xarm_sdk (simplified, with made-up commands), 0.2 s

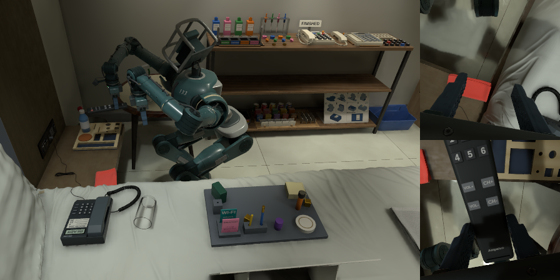R 408 -199 696, 1 0 -100, -10 -100 0, 45. L 357 170 807, -6 1 -100, 17 98 0, 60. Base. Camera 656 1332 1547, -39 -71 -59, -89 46 4
right.set_servo_cartesian([408.5, -198.9, 696.4, 179.9, -0.4, -5.7])
right.set_gripper_position(345)
left.set_servo_cartesian([357.3, 170.1, 807.5, 179.9, -3.2, 170.0])
left.set_gripper_position(467)
base.move(0.0, 0.0, 0.0)

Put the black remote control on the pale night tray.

right.set_servo_cartesian([429.1, -211.5, 647.5, 179.8, -0.8, -8.7])
right.set_gripper_position(307)
left.set_servo_cartesian([357.3, 170.2, 807.3, 179.9, -3.3, 170.0])
base.move(0.1, 0.1, 0.0)
